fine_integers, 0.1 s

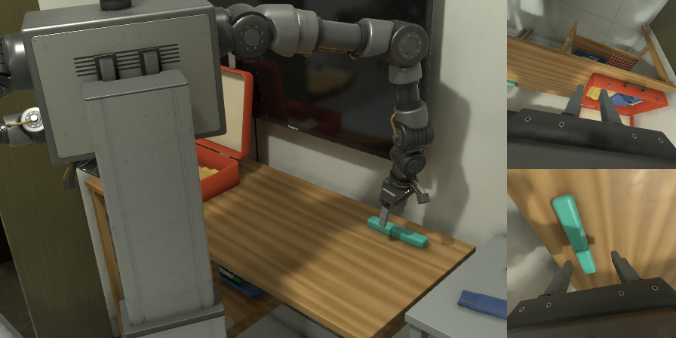R 125 -658 839, 25 6 -97, -45 89 -7, 70. L 369 70 985, 31 -47 -83, 84 54 1, 30. Base. Camera -1174 66 1727, 87 -22 -44, -28 -96 -7
12474,-65834,83940,-6795,28003,-76,7027,36914,7016,98453,12503,22623,-3696,2987,0,0,0

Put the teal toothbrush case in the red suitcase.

11798,-67738,82819,-6780,28027,-126,7026,36598,7065,98637,12006,22784,-3812,2987,-8,0,1
